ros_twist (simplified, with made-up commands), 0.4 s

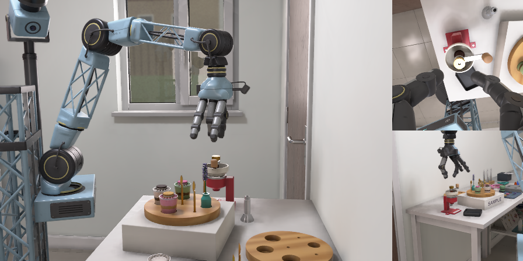R 567 -377 240, 1 2 -100, -56 -83 -2, 44, tips 0 -35 176, 30 125 157, 0 32 178, -30 125 157. Camera 222 -1555 417, 23 96 -14, 97 -23 -1

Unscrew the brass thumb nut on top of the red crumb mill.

twist: {linear: {x: -0.006, y: -0.006, z: -0.041}, angular: {x: 0.00, y: 0.01, z: -1.61}}
gripper: {position: 0.043}
thumb: {thumb_x: 0.000, thumb_y: 0.000, thumb_z: 0.000}
index: {index_x: 0.000, index_y: 0.000, index_z: 0.000}
middle: {middle_x: 0.000, middle_y: 0.000, middle_z: 0.000}
ring: {ring_x: 0.000, ring_y: 0.000, ring_z: 0.000}
